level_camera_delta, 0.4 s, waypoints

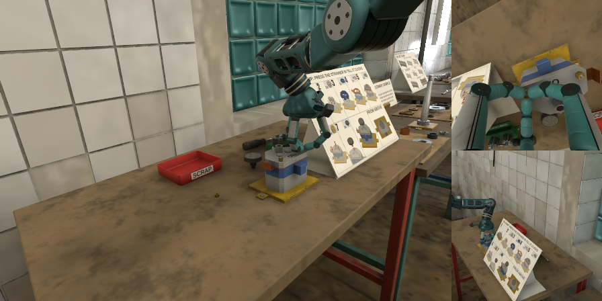R 178 255 665, -1 100 0, -98 -1 19, 7, tips 0 -12 136, 10 6 136, -11 6 135. Base. Camera 346, -3 34 94, 100 8 0

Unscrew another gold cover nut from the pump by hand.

R501500499500411500493t500502498i496498497m503498498 B500500500
